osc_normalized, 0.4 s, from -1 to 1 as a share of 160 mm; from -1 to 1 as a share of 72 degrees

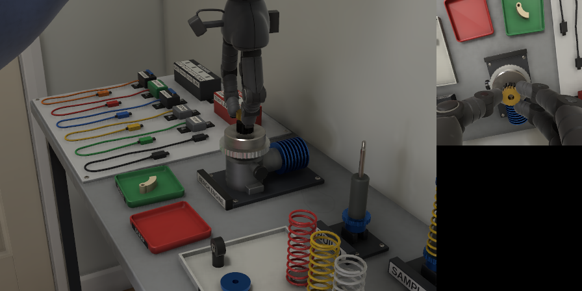R 572 278 143, 1 1 -100, -7 100 1, 16, tips 0 -20 177, 15 19 177, -15 18 177. Camera 421 -615 529, 11 89 -45, 99 -12 -1

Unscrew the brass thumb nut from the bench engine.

[0.011, 0.009, 0.007, -0.010, -0.004, 0.607, 0.99, 0.000, 0.000, 0.000, 0.000, 0.000, 0.000, 0.000, 0.000, 0.000]
